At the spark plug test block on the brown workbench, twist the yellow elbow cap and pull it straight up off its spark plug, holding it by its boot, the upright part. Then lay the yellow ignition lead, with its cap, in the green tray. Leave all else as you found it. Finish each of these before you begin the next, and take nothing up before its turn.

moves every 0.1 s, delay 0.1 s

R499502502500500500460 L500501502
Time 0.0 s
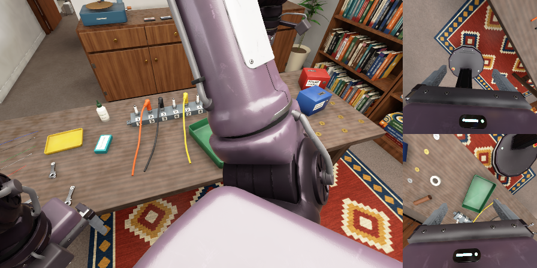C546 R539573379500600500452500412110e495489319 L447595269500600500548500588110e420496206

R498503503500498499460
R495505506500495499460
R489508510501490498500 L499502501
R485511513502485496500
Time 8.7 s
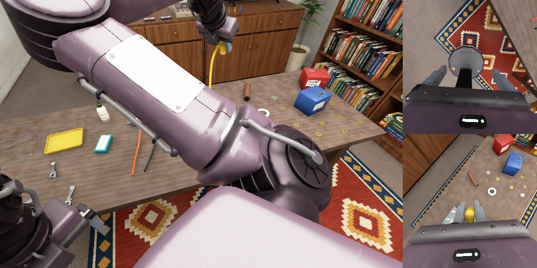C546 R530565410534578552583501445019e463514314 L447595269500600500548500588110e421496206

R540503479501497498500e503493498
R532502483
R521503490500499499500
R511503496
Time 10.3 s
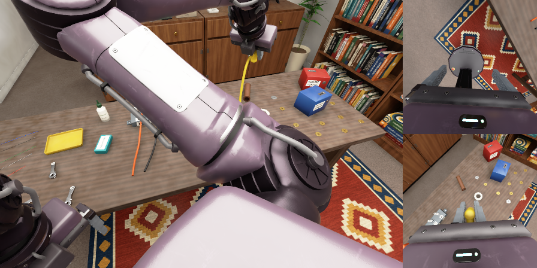C546 R545566401534577555585500448019e465512316 L447595269500600500548500588110e420496206

hold
hold
hold
hold
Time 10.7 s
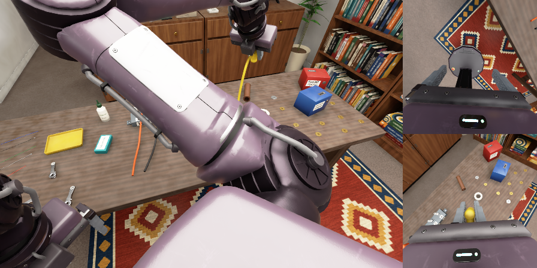C546 R545566401534577555585500448019e465512316 L447595269500600500548500588110e420496206

hold
hold
hold
hold
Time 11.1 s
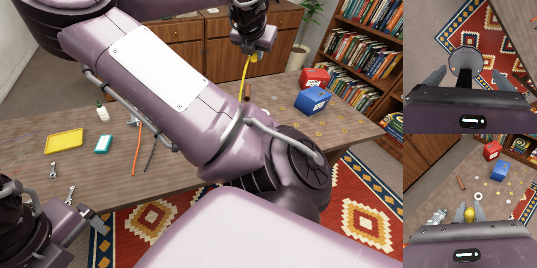C546 R545566401534577555585500448019e465512316 L447595269500600500548500588110e420496206

hold
hold
hold
hold
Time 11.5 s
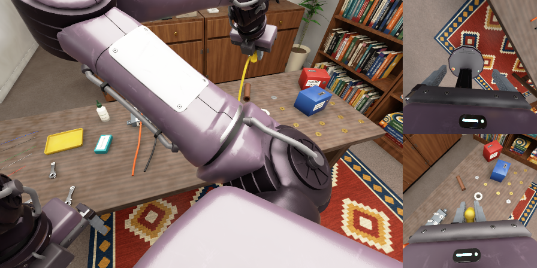C546 R545566401534577555585500448019e465512316 L447595269500600500548500588110e420496206

hold
hold
hold
hold
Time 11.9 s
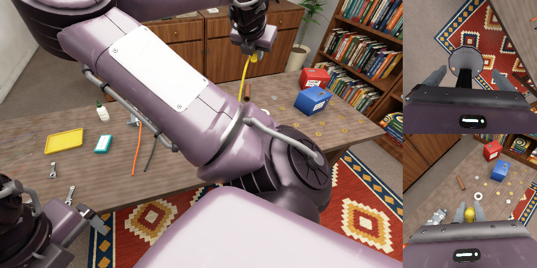C546 R545566401534577555585500448019e465512316 L447595269500600500548500588110e420496206

hold
hold
hold
hold
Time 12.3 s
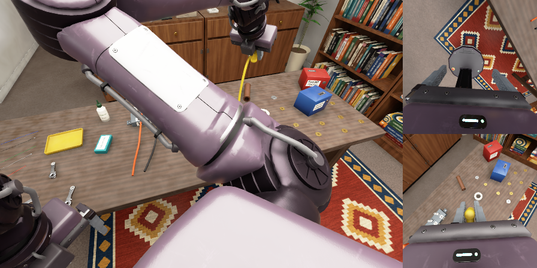C546 R545566401534577555585500448019e465512316 L447595269500600500548500588110e420496206

hold
hold
R497508501
R494516501
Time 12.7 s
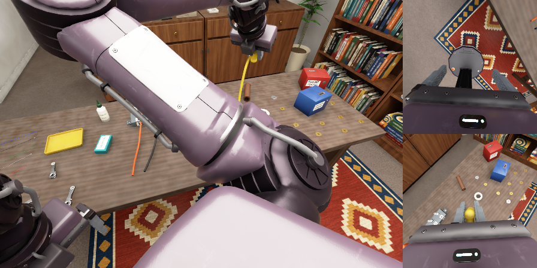C546 R544567401534577555585500448019e465513316 L447595269500600500548500588110e420496206

R489527500499500501500
R485536499498500501500
R482542499498500501500
R481546498498500501500
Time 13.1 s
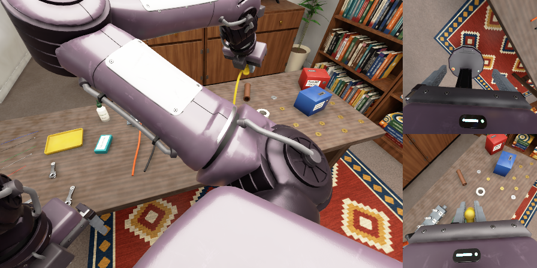C546 R537583400532578553585500448019e461519316 L447595269500600500548500588110e420496206

R480547497497500501500
R480546498497500501500e491516493
R480547498498500502500e491515492
R481547498498500502500
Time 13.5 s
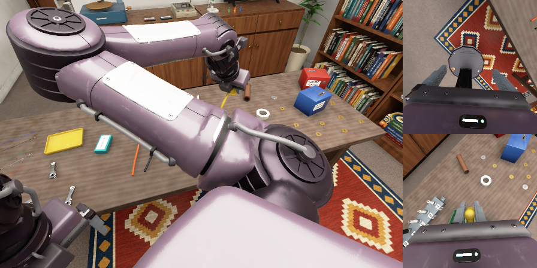C546 R530601399531581550585500447019e457528315 L447595269500600500548500588110e421496206

R482546498498500501500
R482544498498500501500
R484542498498500501500
R487539499498499501500
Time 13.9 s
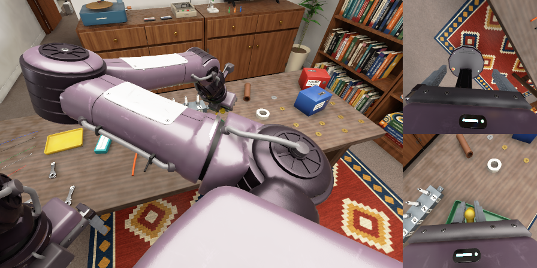C546 R523619397530583548585500447019e454538314 L447595269500600500548500588110e421496206

R490537500498499501500
R492534500498500501500
R493532500
R493530500499500501500
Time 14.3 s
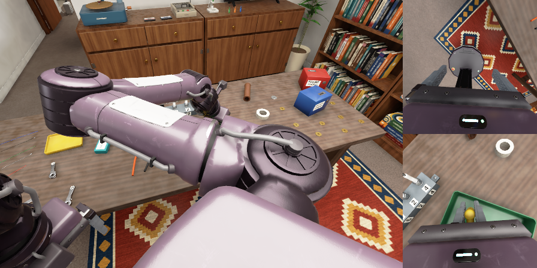C546 R519634397528584546585500448019e454546315 L447595269500600500548500588110e421496206

R494524500
R496518501
R498510501
R500505501499500500500
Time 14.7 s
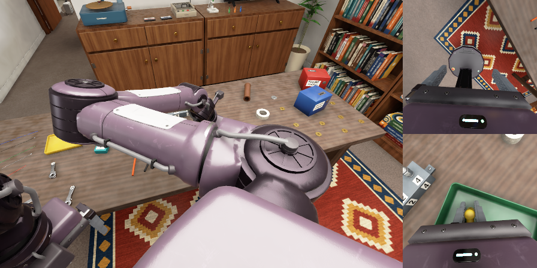C546 R517641396528585546585500448019e454550316 L447595269500600500548500588110e421496206

hold
hold
R499501502500500500521
hold
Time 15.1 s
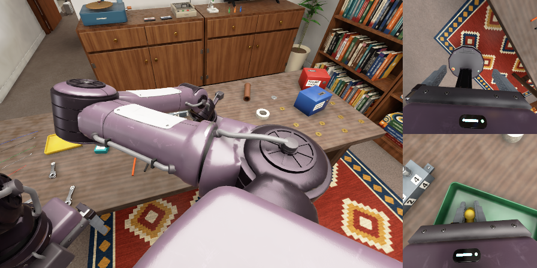C546 R517641397528585545585500448019e454550316 L447595269500600500548500588110e421496206

R500502501
hold
hold
hold
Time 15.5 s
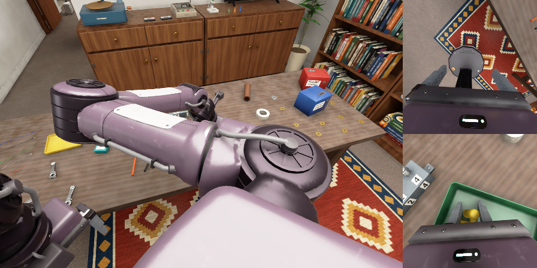C546 R517641396528585545585500448040e454550316 L447595269500600500548500588110e421496206

Re499492497
Re502480503
Re507468510
Re511463513
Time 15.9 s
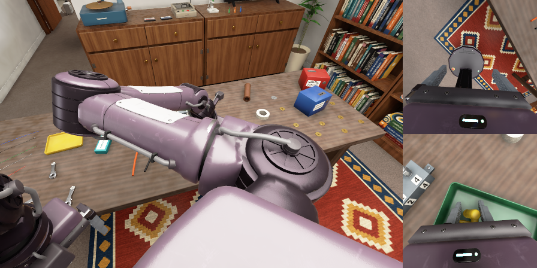C546 R517641396528585545585500448040e456543320 L447595269500600500548500588110e421496206

Re513464512
Re515466512
Re518467513
R499501501e519468512
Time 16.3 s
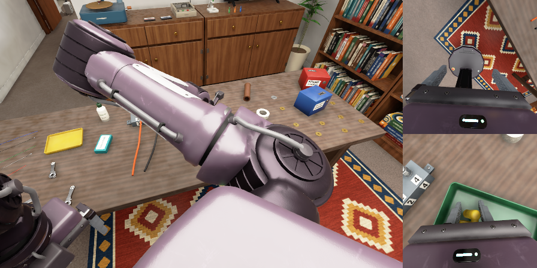C546 R517641396528585545585500448040e463530327 L447595269500600500548500588110e421496206

R499496500e511476502
R498488498e503479491
R494476493e500472480
R491465489498500501500e501464471
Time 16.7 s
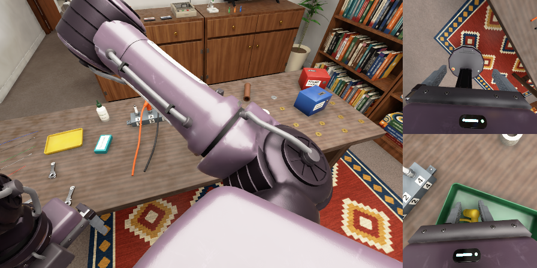C546 R516635394528585545585500448040e467520326 L447595269500600500548500588110e420496206

R489460483496500502500e504459465
R487459479494500503500
R485458476493500504500
R484459475492501505500
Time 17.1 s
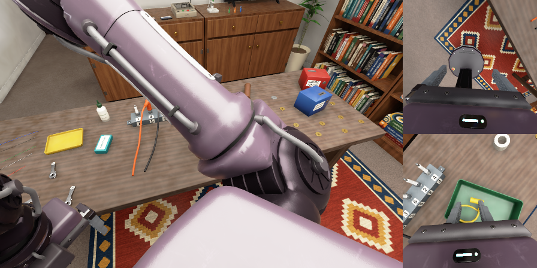C546 R510616385523589539585500448040e470503311 L447595269500600500548500588110e421496206

R485463476492501504500
R487468480493500503500
R490478487495500503500e514481469
R493488492497500502500
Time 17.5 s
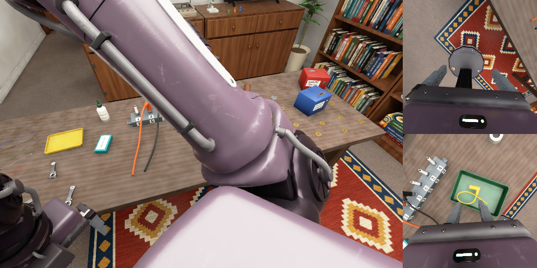C546 R505601376518593531585500448040e475493297 L447595269500600500548500588110e421496206

R497496498
R499500501499500500500
hold
hold
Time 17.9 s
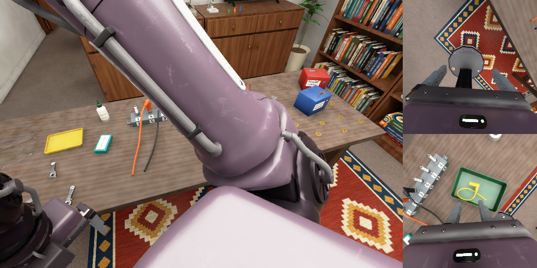C546 R504599375518594529585500448040e476492295 L447595269500600500548500588110e421496206

hold
hold
hold
hold
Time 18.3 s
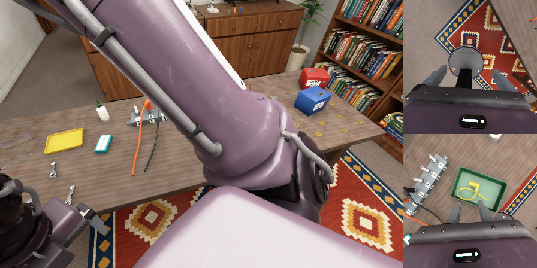C546 R504599375518594529585500448040e476492296 L447595269500600500548500588110e421496206

hold
hold
hold
hold
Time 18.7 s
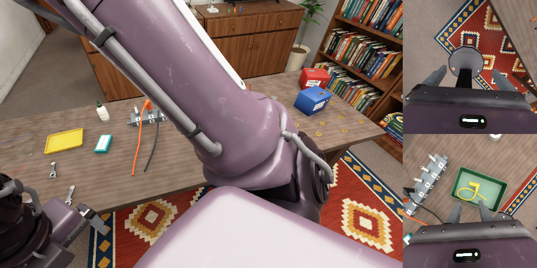C546 R504599375518594529585500448040e476492296 L447595269500600500548500588110e421496206

done
